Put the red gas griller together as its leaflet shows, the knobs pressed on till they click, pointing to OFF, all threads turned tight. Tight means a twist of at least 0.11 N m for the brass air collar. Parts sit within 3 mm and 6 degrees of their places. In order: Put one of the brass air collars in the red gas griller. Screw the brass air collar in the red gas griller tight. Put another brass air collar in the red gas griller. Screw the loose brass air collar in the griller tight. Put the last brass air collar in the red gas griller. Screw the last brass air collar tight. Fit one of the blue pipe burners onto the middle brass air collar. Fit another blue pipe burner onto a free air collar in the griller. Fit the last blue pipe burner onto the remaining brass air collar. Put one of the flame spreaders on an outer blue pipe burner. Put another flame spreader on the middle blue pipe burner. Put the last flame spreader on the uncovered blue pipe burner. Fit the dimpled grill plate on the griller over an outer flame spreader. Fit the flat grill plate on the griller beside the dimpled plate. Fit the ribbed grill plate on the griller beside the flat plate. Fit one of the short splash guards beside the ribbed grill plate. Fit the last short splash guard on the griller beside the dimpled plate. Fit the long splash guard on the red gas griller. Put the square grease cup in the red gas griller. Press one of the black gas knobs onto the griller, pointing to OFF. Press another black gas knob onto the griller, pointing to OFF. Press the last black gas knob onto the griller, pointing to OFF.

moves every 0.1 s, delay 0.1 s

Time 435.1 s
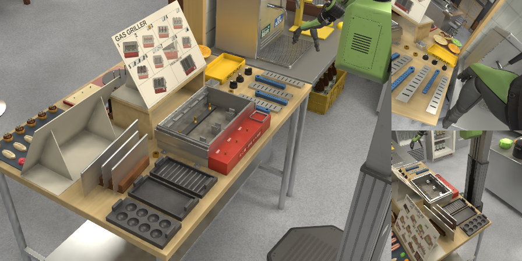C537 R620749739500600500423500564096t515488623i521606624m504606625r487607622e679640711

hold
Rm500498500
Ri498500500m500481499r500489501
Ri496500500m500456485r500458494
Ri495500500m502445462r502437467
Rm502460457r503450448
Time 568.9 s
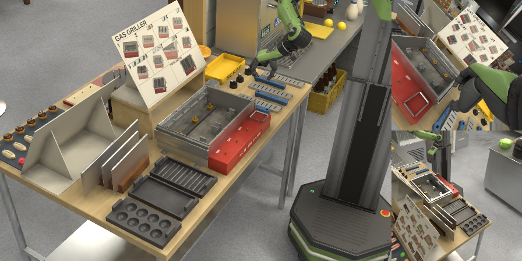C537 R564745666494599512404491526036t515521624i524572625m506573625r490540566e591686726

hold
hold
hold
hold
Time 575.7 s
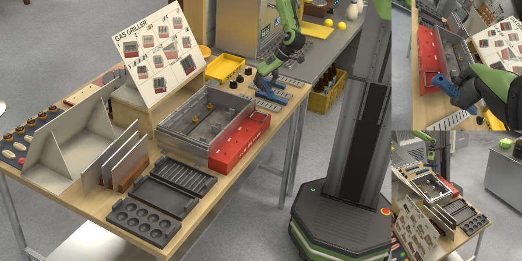C537 R569761670504599515403507476017t515532624i524564625m506563624r490543556e590676735

B505500500
B514500500
B525500500
R499500497501500500500 B535500499
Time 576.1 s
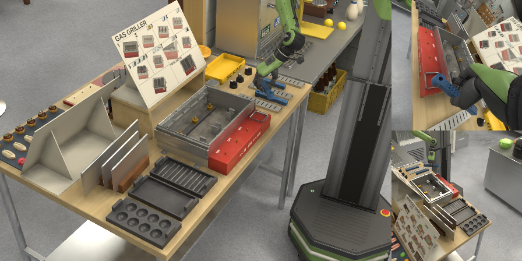C537 R568760667504599514403507476017t515532624i524564625m506563624r490543556e589676733

B544500499
B552500499
B559500499
B564500499
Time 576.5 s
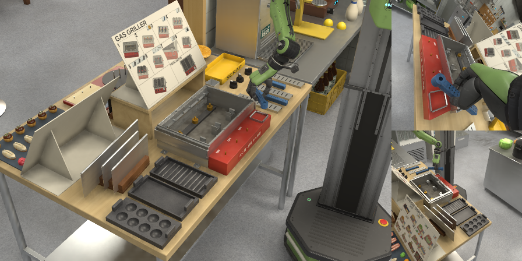C537 R560760649504599515403507476017t515532624i524564625m506563624r490543556e582676717

B567500499
Ri498489497m500491497 B569500498
B570500498
B569500498
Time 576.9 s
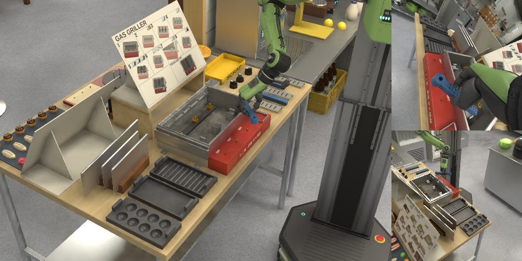C537 R549760627504599515403507477017t515532624i524564625m506563624r490543556e570676692

B566500499
B562500499
B556500499
B549500499
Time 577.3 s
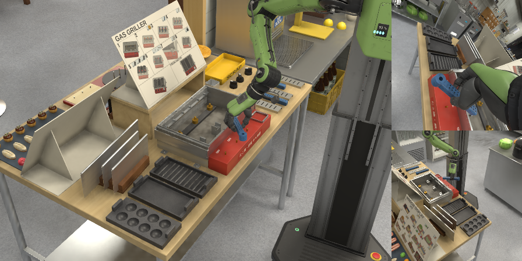C537 R536761599504599515403508477017t515532624i524563625m507563625r490543556e559677667

B540500499
B531500499
B521500500
B510500500
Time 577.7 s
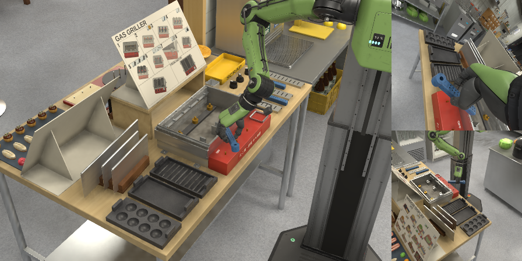C537 R529761585504599515403508477017t515532624i524563625m507563625r490543556e551677652

B502500496
B499500487
B500500474
B500500461
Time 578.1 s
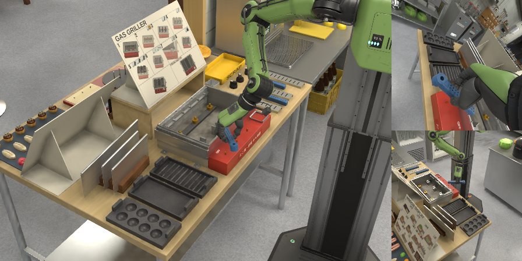C537 R528760587504599515402507480017t515532624i524563625m507563625r490543556e551677651

B500500450
B500500441
R501499502 B500500433
B500500427
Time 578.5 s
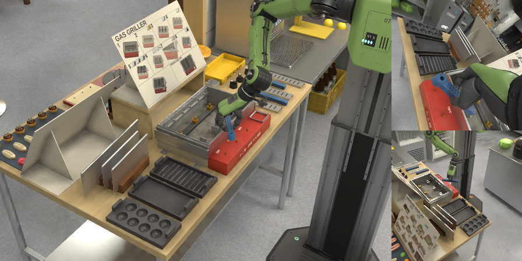C537 R529761601506599515401508492017t515532624i524563625m507563625r490543556e561677663

B500500422
B500500420
B500500420
B500500423
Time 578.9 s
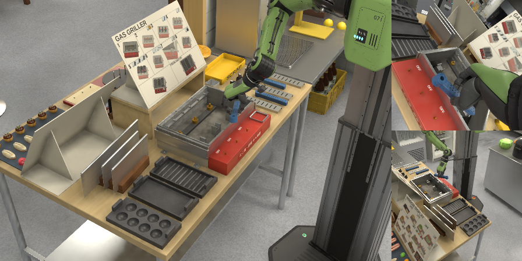C537 R536761630510599512402508517017t515532624i524563625m507563625r490543556e579676679

B500500426
B500500433
B500500440
B500500450
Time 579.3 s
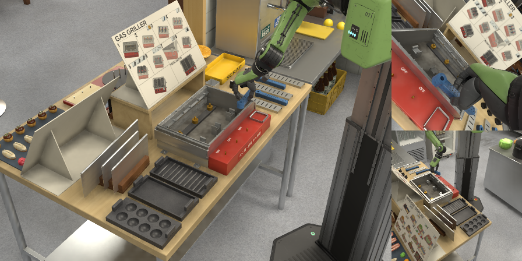C537 R548761652512599510408508538017t515532624i524563625m507563625r490543556e600676691

B500500461
Rt503519494i498488496m499491496 B500500472
R500499498 B500500485
R499499498
